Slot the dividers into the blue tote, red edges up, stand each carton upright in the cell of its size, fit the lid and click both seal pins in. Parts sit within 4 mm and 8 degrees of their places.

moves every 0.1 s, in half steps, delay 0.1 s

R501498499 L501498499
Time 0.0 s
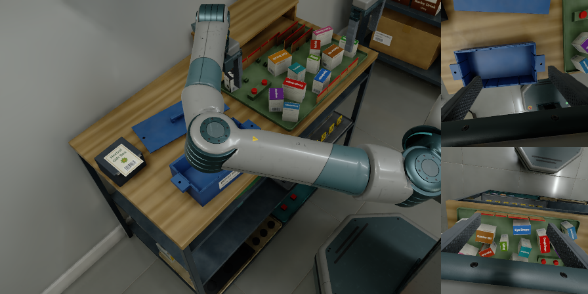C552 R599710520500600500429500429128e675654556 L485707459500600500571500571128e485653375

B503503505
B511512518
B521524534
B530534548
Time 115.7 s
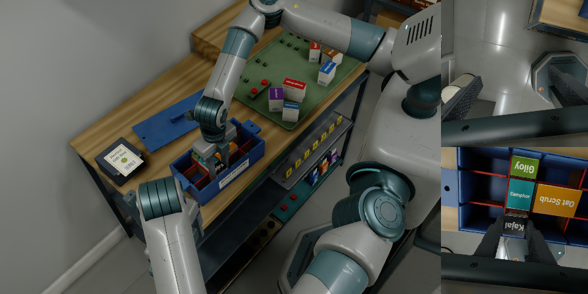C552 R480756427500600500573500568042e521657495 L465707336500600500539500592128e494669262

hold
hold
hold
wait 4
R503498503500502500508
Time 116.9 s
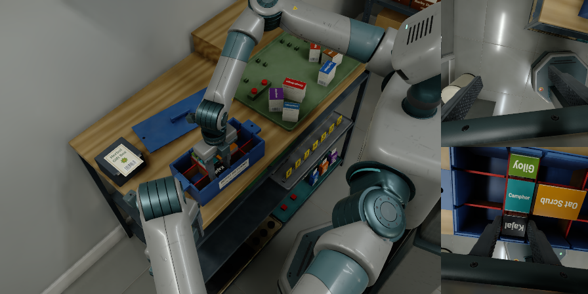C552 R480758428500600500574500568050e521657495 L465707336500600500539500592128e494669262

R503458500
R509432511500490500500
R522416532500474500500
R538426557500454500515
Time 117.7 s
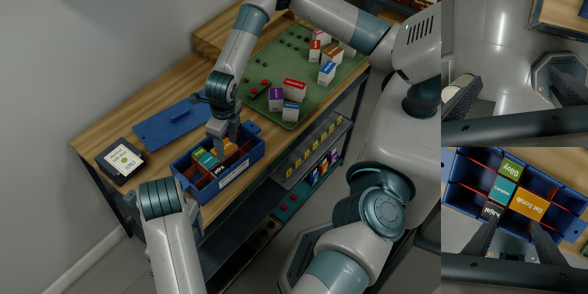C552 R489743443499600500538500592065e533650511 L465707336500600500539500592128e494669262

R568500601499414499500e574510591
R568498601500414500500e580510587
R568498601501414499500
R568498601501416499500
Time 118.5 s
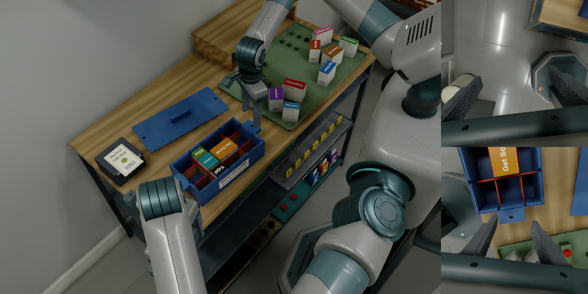C552 R510743475500600499447500585065e562655540 L465707336500600500539500592128e494669262

R566498602500414500500
R568498601501416499500
R568498601501416499500
R568502601501416499500e616520545
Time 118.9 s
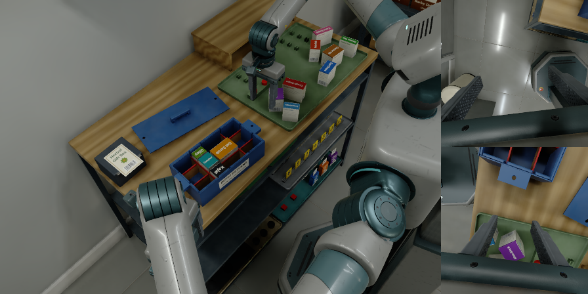C552 R520743491500600499414500551065e580658549 L466707336500600500539500592128e494670262

R568510601500414500500e613526537
R559524587500426500500
R545542563500444500500
R527544539501466499500
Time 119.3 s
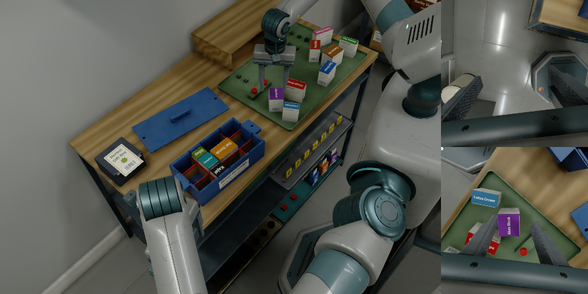C552 R530746506500600499401500512065e597663555 L466707336500600500539500592128e494669262

R513530518
hold
hold
R503500500
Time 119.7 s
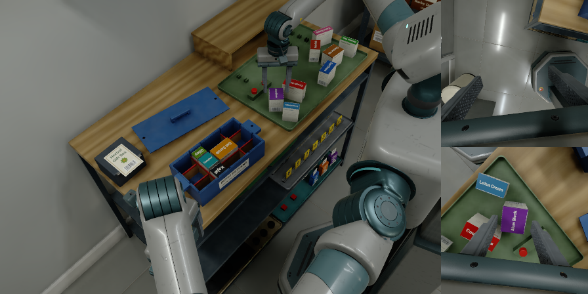C552 R531750508500600500400500504065e599665556 L465707336500600500539500592128e494669262

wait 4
R501498499
hold
hold
R501514501499500501497
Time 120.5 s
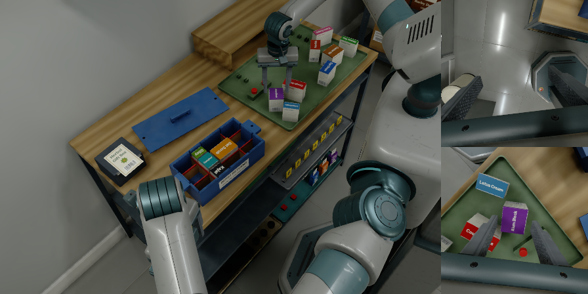C552 R531750508500600500400500504065e599665556 L466707336500600500539500592128e494669262

R501528501
R504540501500500500497
R504540501500498500500
R503528500500498500497
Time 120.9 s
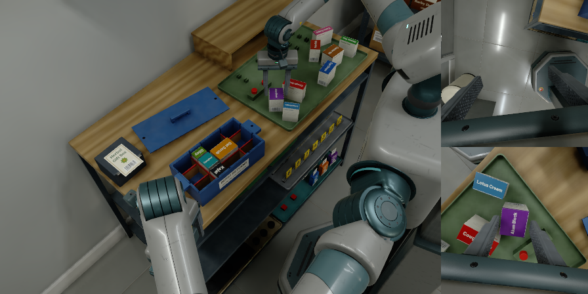C552 R531756508500600500400500504059e598668556 L466707336500600500539500592128e494669262

hold
R501504499501500501497
hold
R503498500500500500497
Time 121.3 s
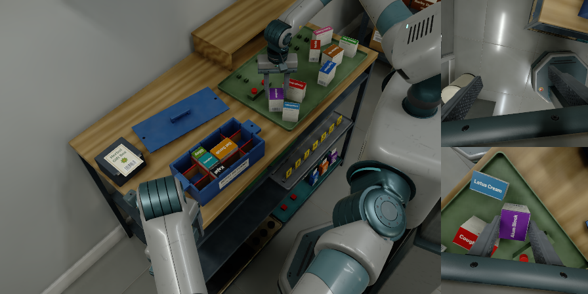C552 R531758508500600500400500504053e598669556 L466707336500600500539500592128e494669262

hold
R501498501500500500497
hold
hold
R501494499
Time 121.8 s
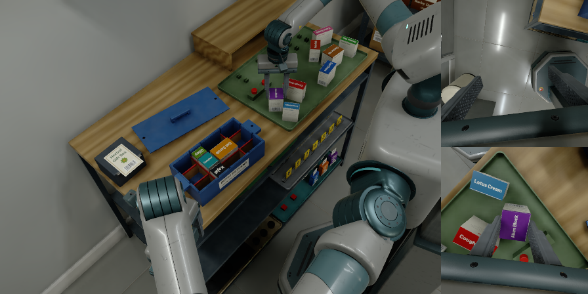C552 R531758508500600500400500504050e598669556 L466707336500600500539500592128e494669262

R501468499e500480497
R501436499e510462498
R500398497
R497374492500504500500
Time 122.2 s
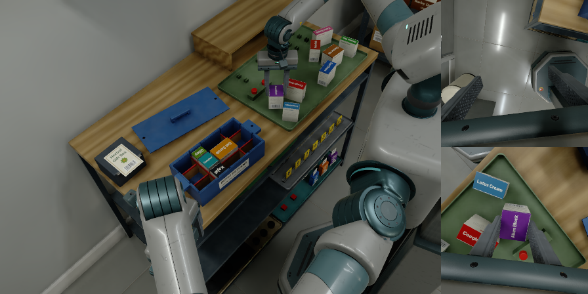C552 R531750508500600500400500504050e599665556 L465707336500600500539500592128e494669262

R479380470500516500500
R458402442500528500500e437438474
R440438415500540500500e400444464
R428468401500546500500e379450454
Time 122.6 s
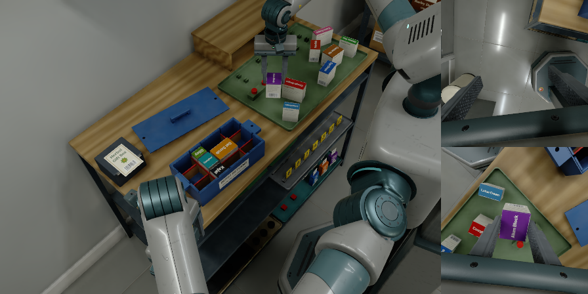C552 R525733501500600500401500516050e592655552 L466707336500600500539500592128e494669262

R425488393500550500500
R424496391500552500500
R424498391499552501500
R424498391499552501500e377476427
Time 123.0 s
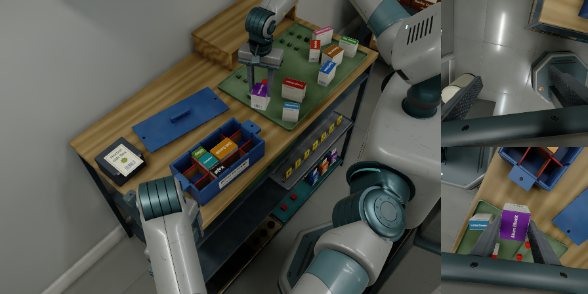C552 R513732483500600500410500543050e571649543 L465707336500600500539500592128e494669262

R422498393499552501500
R425500395499550501500
R437508409499544501500
R452516428499534501500
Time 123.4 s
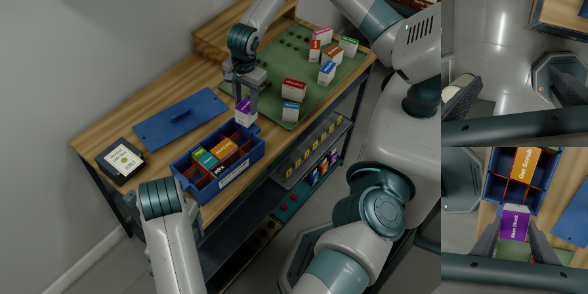C552 R501732467501600500425500566050e553646531 L465707336500600500539500592128e494669262

R471520457499522501500
R486516479
hold
hold
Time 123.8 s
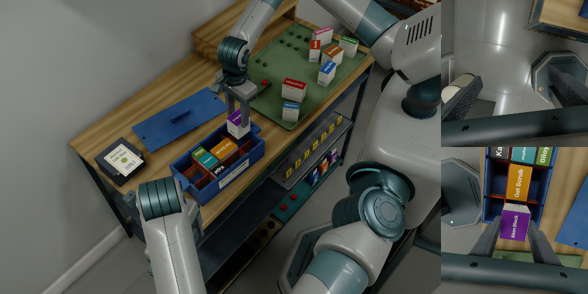C552 R497735461500600500432500573050e548647526 L465707336500600500539500592128e494669262

hold
hold
R504508501
R504520501
R504534501
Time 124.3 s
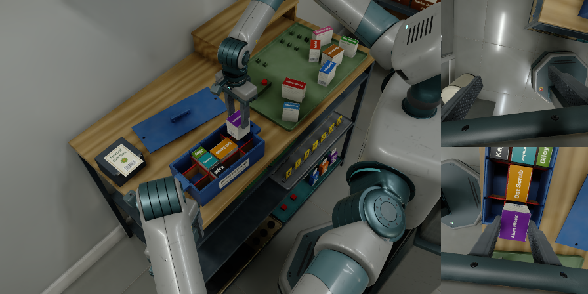C552 R497737461500600499432500573050e547648526 L465707336500600500539500592128e494669262

R503542503
R504540501e490520499
R504532501
R503524500
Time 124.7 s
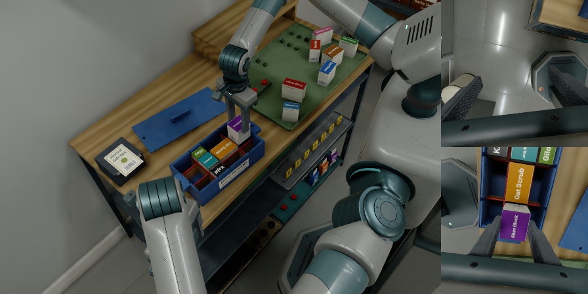C552 R497743461500600499432500573050e546651527 L465707336500600500539500592128e494669262

R503522500
R501534501
R503548503
R501562501
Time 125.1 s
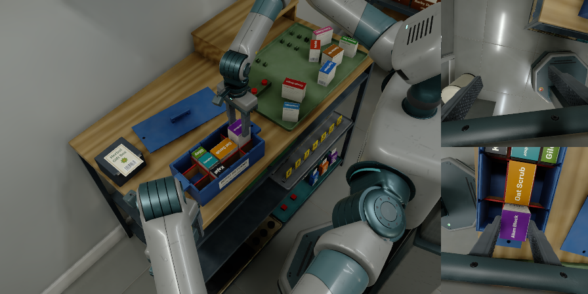C552 R497748461500600500432500573050e545655527 L465707336500600500539500592128e494669262

R503566500
R503548500501500501500
R504528501
hold
